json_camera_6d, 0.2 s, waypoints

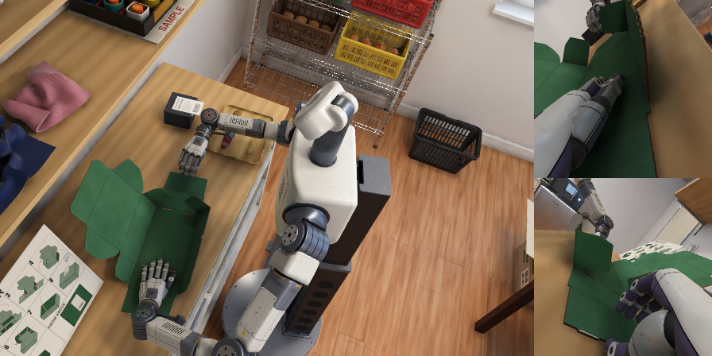R -283 -20 1844, -30 91 28, -16 24 -96, 33, tips 15 23 124, 21 71 125, 4 71 125, -13 72 122, -27 74 109. L -358 383 1617, -14 31 94, -9 94 -32, 30, tips 56 -104 75, 27 -143 97, 5 -154 102, -17 -145 98, -40 -123 85. Base. Camera 2366, 15 -59 -79
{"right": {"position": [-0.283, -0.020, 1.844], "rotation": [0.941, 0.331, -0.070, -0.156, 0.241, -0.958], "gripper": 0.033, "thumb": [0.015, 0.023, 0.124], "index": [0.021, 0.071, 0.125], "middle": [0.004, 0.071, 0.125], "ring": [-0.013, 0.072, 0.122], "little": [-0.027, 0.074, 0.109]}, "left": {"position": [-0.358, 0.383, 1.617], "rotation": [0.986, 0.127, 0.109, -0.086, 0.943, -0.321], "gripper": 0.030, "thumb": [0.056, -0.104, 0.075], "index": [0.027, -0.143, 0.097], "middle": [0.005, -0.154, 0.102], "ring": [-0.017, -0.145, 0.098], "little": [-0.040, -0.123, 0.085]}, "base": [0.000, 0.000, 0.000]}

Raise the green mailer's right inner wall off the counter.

{"right": {"position": [-0.286, -0.012, 1.839], "rotation": [0.941, 0.330, -0.072, -0.158, 0.241, -0.958], "gripper": 0.034, "thumb": [0.015, 0.022, 0.125], "index": [0.021, 0.071, 0.125], "middle": [0.004, 0.071, 0.125], "ring": [-0.013, 0.073, 0.122], "little": [-0.027, 0.074, 0.109]}, "left": {"position": [-0.357, 0.397, 1.627], "rotation": [0.988, 0.128, 0.091, -0.082, 0.915, -0.394], "gripper": 0.015, "thumb": [0.056, -0.104, 0.074], "index": [0.028, -0.135, 0.104], "middle": [0.007, -0.130, 0.121], "ring": [-0.017, -0.142, 0.101], "little": [-0.040, -0.123, 0.085]}, "base": [0.000, 0.000, 0.000]}
